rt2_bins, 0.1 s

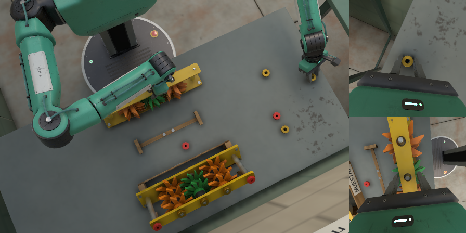R 402 4 146, 1 -25 -97, -100 -1 -1, 52. L 608 643 27, 48 13 -86, 25 -97 -1, 32. Base. Camera 712 -60 1367, -14 8 -99, 43 90 1

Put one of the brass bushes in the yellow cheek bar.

0 128 128 128 128 128 128 128 128 128 128 128 128 128 255 128 128 128
